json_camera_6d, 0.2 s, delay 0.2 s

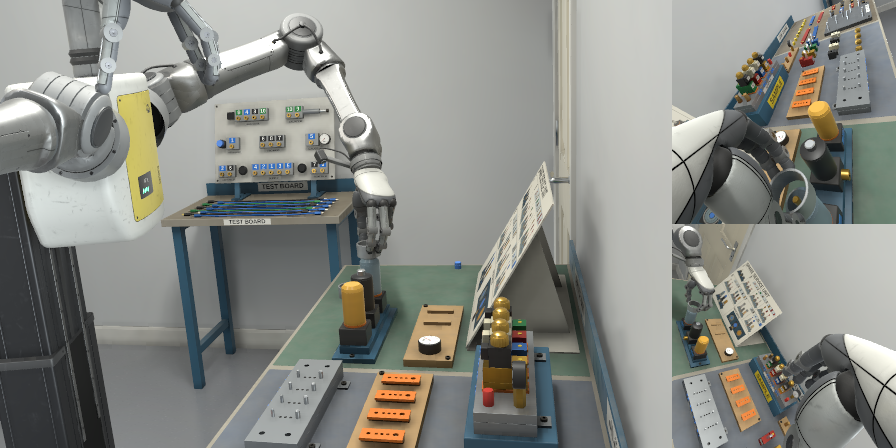R -214 -174 839, 8 97 24, 93 -16 33, 104, tips 9 -10 133, 25 112 135, 7 113 135, -11 113 131. L 65 38 1391, -3 98 19, -36 -19 92, 40, tips 14 -21 134, 26 -78 135, 7 -78 135, -12 -47 60. Base. Camera 535, -8 -97 -24
{"right": {"position": [-0.214, -0.174, 0.839], "rotation": [-0.359, -0.195, 0.913, 0.930, -0.157, 0.332], "gripper": 0.104, "thumb": [0.009, -0.010, 0.133], "index": [0.025, 0.112, 0.135], "middle": [0.007, 0.113, 0.135], "ring": [-0.011, 0.113, 0.131]}, "left": {"position": [0.065, 0.038, 1.391], "rotation": [-0.934, 0.039, -0.356, -0.356, -0.186, 0.916], "gripper": 0.040, "thumb": [0.014, -0.021, 0.134], "index": [0.026, -0.078, 0.135], "middle": [0.007, -0.078, 0.135], "ring": [-0.012, -0.047, 0.060]}, "base": [0.000, 0.000, 0.000]}

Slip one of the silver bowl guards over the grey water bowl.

{"right": {"position": [-0.214, -0.174, 0.838], "rotation": [-0.359, -0.195, 0.913, 0.930, -0.157, 0.332], "gripper": 0.104, "thumb": [0.009, -0.010, 0.133], "index": [0.025, 0.112, 0.135], "middle": [0.007, 0.113, 0.135], "ring": [-0.011, 0.113, 0.131]}, "left": {"position": [0.068, 0.075, 1.400], "rotation": [-0.934, 0.039, -0.356, -0.357, -0.186, 0.916], "gripper": 0.026, "thumb": [0.015, -0.032, 0.132], "index": [0.025, -0.072, 0.134], "middle": [0.007, -0.073, 0.134], "ring": [-0.012, -0.047, 0.060]}, "base": [0.000, 0.000, 0.000]}
